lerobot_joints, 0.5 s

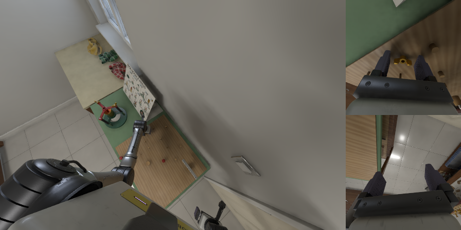R joints -58 15 -6 137 3 -78 15, 50 -250 203, 0 0 -100, 0 -100 0, 94. L joints -6 -5 22 83 -2 -76 1, 311 327 33, -1 0 -100, 39 -92 0, 58. Torso joints 617. Base. Head 27 68. Camera 211 26 961, 33 17 -93, 46 -89 0
{"right_j1.pos": -58.0, "right_j2.pos": 15.4, "right_j3.pos": -5.8, "right_j4.pos": 136.7, "right_j5.pos": 3.1, "right_j6.pos": -77.6, "right_j7.pos": 15.5, "right_grip.pos": 100, "left_j1.pos": -6.4, "left_j2.pos": -4.9, "left_j3.pos": 22.0, "left_j4.pos": 82.9, "left_j5.pos": -2.4, "left_j6.pos": -75.7, "left_j7.pos": 1.5, "left_grip.pos": 62, "t1.pos": 616.9, "forward.pos": 0.0, "left.pos": 0.0, "turn_left.pos": 0.0, "pan.pos": 27.2, "tilt.pos": 68.0}

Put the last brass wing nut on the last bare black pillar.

{"right_j1.pos": -58.0, "right_j2.pos": 15.4, "right_j3.pos": -5.8, "right_j4.pos": 136.7, "right_j5.pos": 3.1, "right_j6.pos": -77.6, "right_j7.pos": 15.5, "right_grip.pos": 100, "left_j1.pos": -6.1, "left_j2.pos": -4.7, "left_j3.pos": 22.0, "left_j4.pos": 81.4, "left_j5.pos": -2.4, "left_j6.pos": -74.4, "left_j7.pos": 1.6, "left_grip.pos": 33, "t1.pos": 616.9, "forward.pos": 0.0, "left.pos": 0.0, "turn_left.pos": 0.0, "pan.pos": 27.2, "tilt.pos": 68.0}
